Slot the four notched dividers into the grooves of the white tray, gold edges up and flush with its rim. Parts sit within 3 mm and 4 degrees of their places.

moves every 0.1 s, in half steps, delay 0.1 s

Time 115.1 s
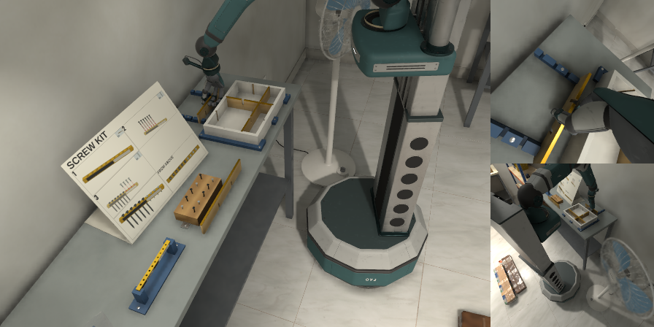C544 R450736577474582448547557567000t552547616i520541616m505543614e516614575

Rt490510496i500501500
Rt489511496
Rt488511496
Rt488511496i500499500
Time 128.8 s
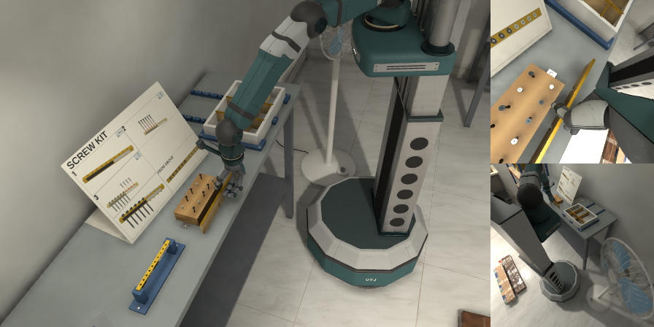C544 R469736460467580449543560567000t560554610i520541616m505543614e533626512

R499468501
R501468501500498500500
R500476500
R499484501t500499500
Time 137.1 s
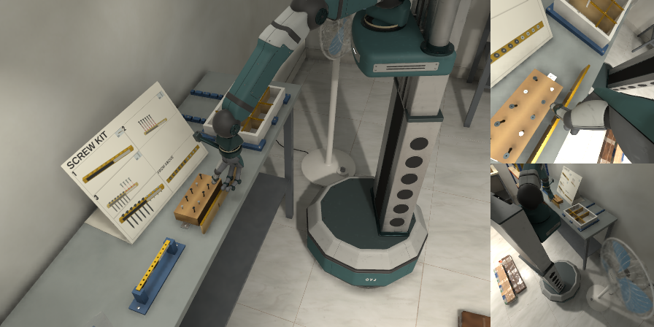C544 R469728461468580449543560568000t560551612i520541616m505543614e533620512

hold
hold
Rt488502504
Rt488502503
Rt489501503
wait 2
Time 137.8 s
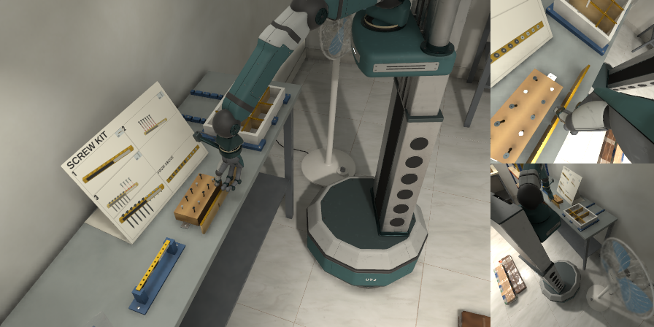C544 R469728461468580449543560568000t549553615i520541616m505543614e533620512

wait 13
Rt500498501
hold
hold
hold
hold
hold
hold
hold
hold
Rt500502499
hold
hold
hold
hold
hold
hold
hold
hold
Rt501495503
hold
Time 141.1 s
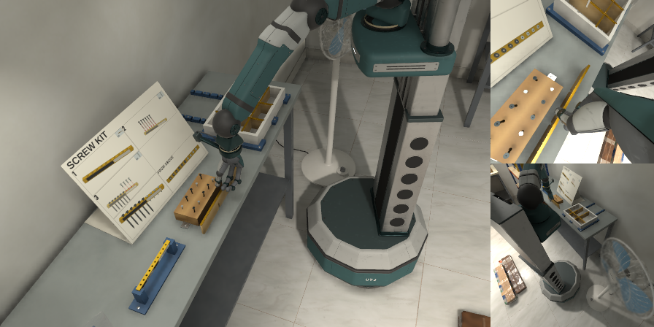C544 R469728461468580449543560568000t547552615i520541616m505543614e533620512

Rt501495502
hold
Rt501499500
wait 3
Rt501500499
hold
hold
Rt499506497
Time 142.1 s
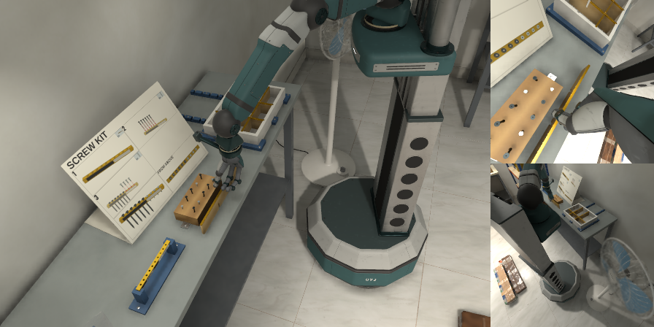C544 R469728461468580449543560568000t550547617i520541616m505543614e533620512

Rt499506498
hold
Rt500502499
hold
hold
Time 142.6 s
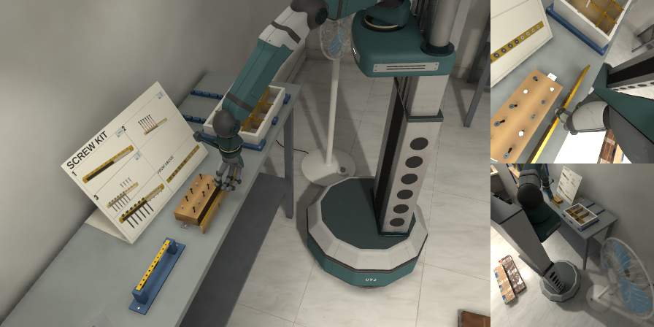C544 R469728461468580449543560568000t549553615i520541616m505543614e533620512

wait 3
R497498503
R496498504
R497506503
R499516501
R499520501
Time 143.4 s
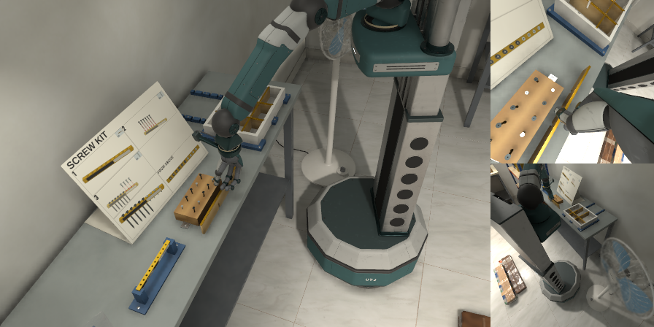C544 R468729461468580449543560568000t549553615i520541616m505543614e533620513

R500522500
R500522500
R500520500
R500518500
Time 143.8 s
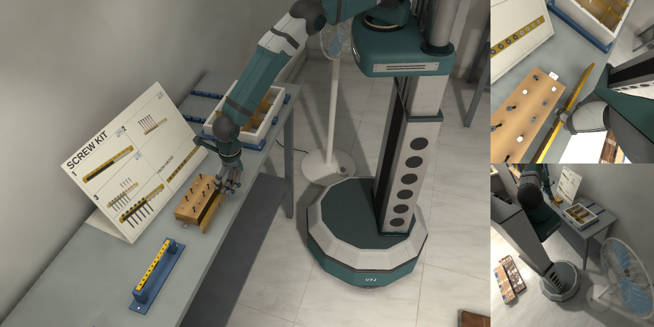C544 R468733461468580449543560568000t549553615i520541616m505543614e533624512

R500514500
R503510500
R503506500
hold
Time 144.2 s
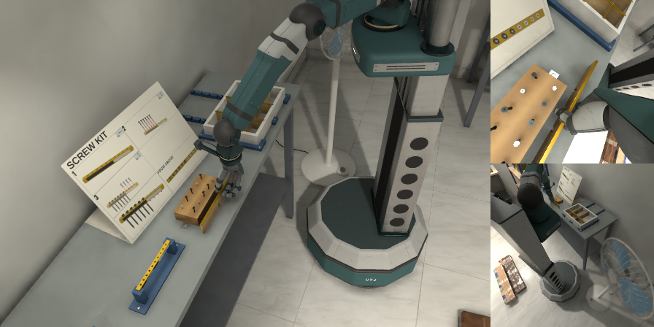C544 R468737461468580449543560568000t549553615i520541616m505543614e532627512

hold
hold
Rt488508498
hold
Rt488507498
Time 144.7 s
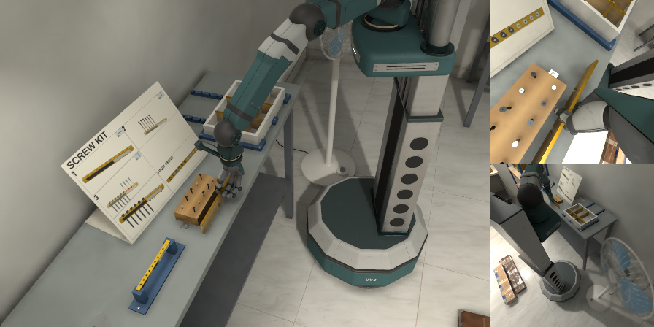C544 R468737461468580449543560568000t547554615i520541616m505543614e532627512

Rt489507498
Rt489508498i500499499
Rt489508499i500498498
Ri500496498
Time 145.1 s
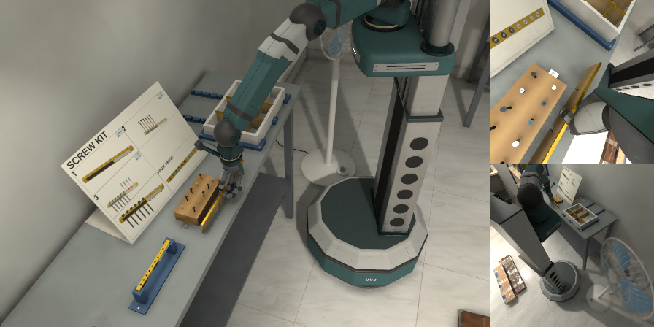C544 R468737461468580449543560568000t539558614i520543617m505543614e532627512

Rt492505499i500496498
hold
hold
R503488500
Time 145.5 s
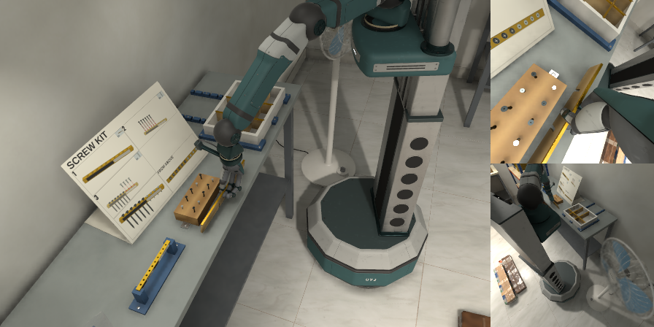C544 R468736461468580449543560568000t538559614i519544617m505543614e532627512

R501470499
R499444499
R500424503
R506412511500486500500
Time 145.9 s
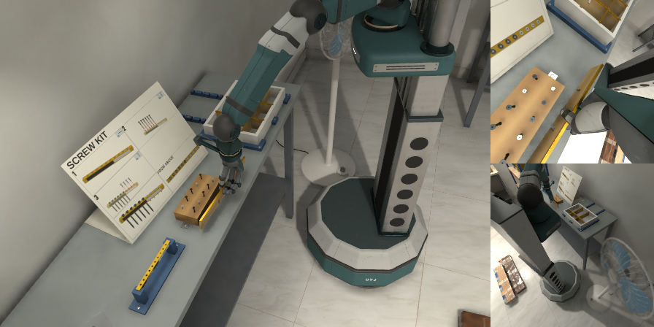C544 R468730461468580449543560568000t538560614i519544617m505543614e533621512

R513416524500470500500
R522446541501450499500
R527480552501434499500
R530498558500426500500
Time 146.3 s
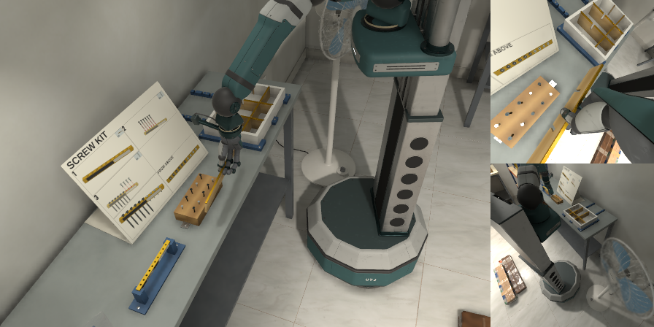C544 R472714466479580443527560575000t538560614i519544617m505543614e535603516

R529500559500424500500
R525498563501424499500
R522498566501426499500
R518500573501426499500
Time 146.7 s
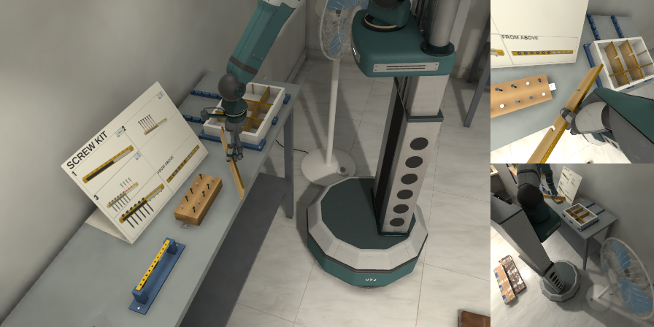C544 R479714478513580441483560578000t538560614i519544617m505543614e535594523

R512502579500424500500
R507500585500424500500
R504502590500424500500
R498502596500424500500
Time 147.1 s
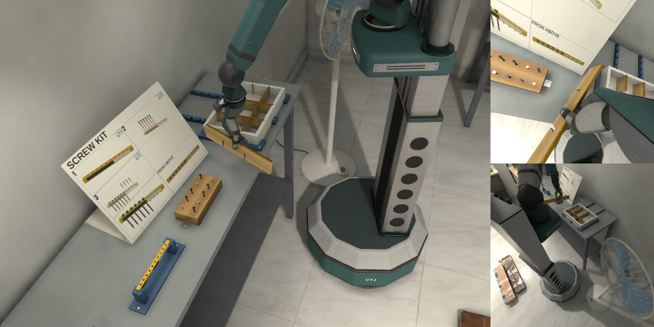C544 R483714496543580458444560557000t538560614i519544617m505543614e533589532

R495502602500426500500
R491502606500426500500
R487502608501424499500
R484502613501424499500
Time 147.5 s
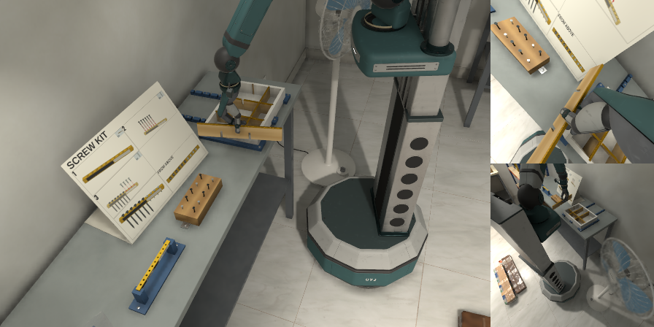C544 R483714519559580487422560518000t538560614i519544617m505543614e529587543

R481502616500424500500
R480504615500424500500
R481504613500424500500
R481502613500424500500
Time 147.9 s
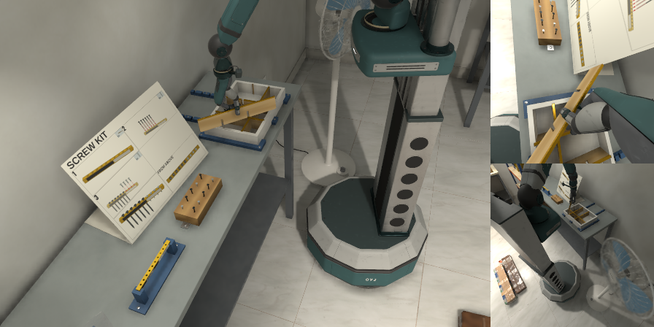C544 R479715545557580520425560473000t538560614i519544617m505543614e526588555

R483502609500426500500
R485508589500436500500
R488514567500452500500
R493518538500472500500
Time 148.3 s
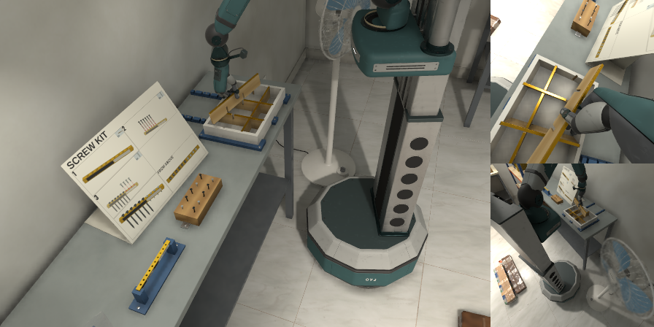C544 R474716569539580546449560439000t538560614i519544617m505543614e524590565

R499520513
R499512501
hold
hold
